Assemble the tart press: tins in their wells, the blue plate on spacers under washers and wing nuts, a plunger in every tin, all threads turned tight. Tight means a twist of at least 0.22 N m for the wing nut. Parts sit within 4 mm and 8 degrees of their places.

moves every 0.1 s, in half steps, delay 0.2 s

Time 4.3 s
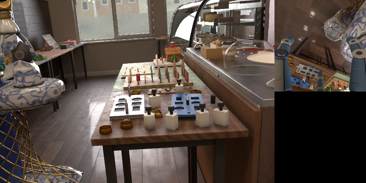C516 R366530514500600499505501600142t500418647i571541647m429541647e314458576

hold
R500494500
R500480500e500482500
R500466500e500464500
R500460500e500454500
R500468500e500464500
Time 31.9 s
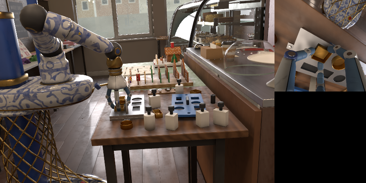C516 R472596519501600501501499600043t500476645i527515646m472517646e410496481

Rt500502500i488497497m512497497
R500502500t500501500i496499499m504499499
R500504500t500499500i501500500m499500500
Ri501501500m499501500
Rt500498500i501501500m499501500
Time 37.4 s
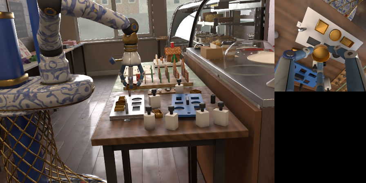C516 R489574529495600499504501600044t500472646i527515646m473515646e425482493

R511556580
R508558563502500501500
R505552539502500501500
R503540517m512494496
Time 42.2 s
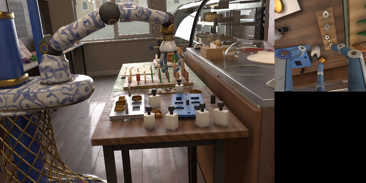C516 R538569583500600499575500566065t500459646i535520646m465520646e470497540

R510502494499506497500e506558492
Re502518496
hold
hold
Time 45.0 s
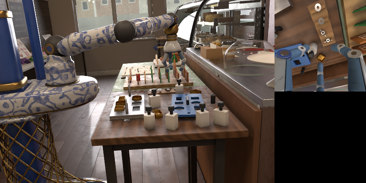C516 R543570585502600499580499560065t500459646i535520646m465520646e484515528

R496498464500510500500 B507490526
R496498464500510500500 B507490525
R497500462500510500500 B507490525
R496500464500510500500 B507490524
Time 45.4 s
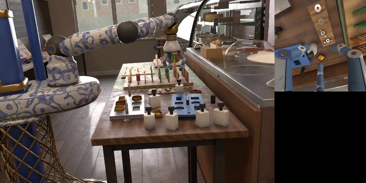C516 R542570585501600499580500560065t500459646i535520646m465520646e488516525

R497500467499510502500 B507490524
R496500469499508502500 B507491523
R496500469500508500500 B506491522
R498498470500508500500 B506491521
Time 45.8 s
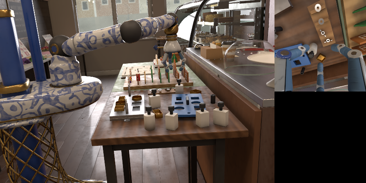C516 R543570585501600499580500560065t500459646i535520646m465520646e491515522

R498498472500508500500 B505492520
R498500474500508500500 B505493518
R497500476500508500500 B505493517
R497500476500506500500 B505493516
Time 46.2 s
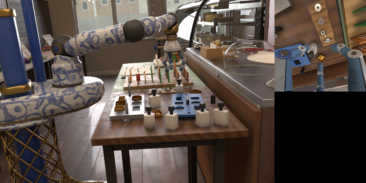C516 R543570585501600499580500560065t500459646i535520646m465520646e494515520

R499500479499506502500e497506485 B504494515
R498500481 B503495513
R499500484500504500500 B503495511
R498498486500504500500 B503496510
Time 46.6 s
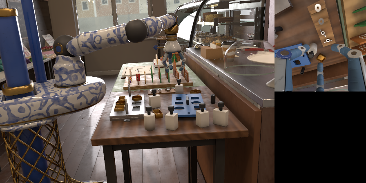C516 R543570585501600499580500560065t500459646i535520646m465520646e497515519

R499498488500504500500 B502497508
R499500493 B501498506
R498500495500502500500 B501498504
B501499503
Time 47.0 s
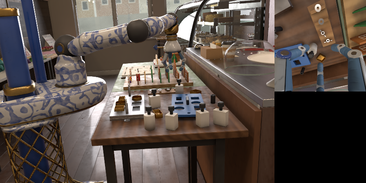C516 R543570585501600499580500560065t500459646i535520646m465520646e498515518

hold
R500498500
hold
hold
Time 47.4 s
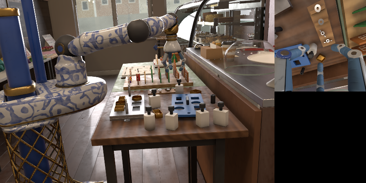C516 R542570586501600499580500560065t500459646i535520646m465520646e499515518

hold
R512490495e498482504
R528482490e495464509
R553488480500502500500e498458521
R575504471500504500500e500464531
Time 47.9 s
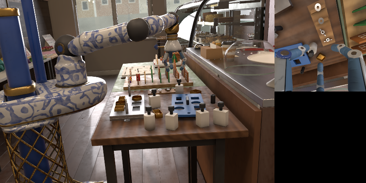C516 R544569585501600499580500560065t500459646i535520646m465520646e498514518

R586526468500504500500e503476542
R583544470500504500500e506496546
R572562474499504497500e512520542
R556578479499504497500e511532535
